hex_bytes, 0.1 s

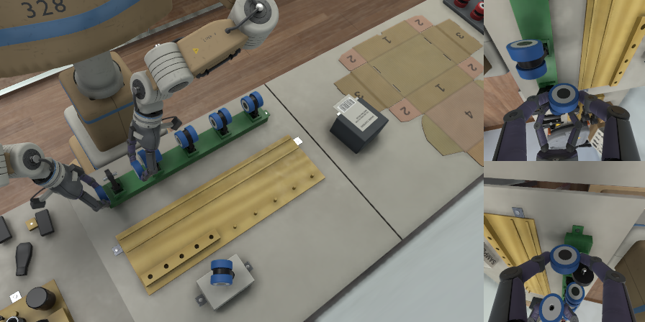R -267 869 348, 41 91 9, -57 18 80, 40, tips 0 -28 145, 0 29 146. L -173 818 400, -21 92 -34, 57 -17 -80, 40, tips 0 28 145, 0 -29 146. Base. Camera 942, 8 88 47, 100 -9 0

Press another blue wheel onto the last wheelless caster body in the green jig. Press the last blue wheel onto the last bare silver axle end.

7F386A7F6800800800CC48008008008008008007ED74F89F800800800CC8800800800800800800800800800
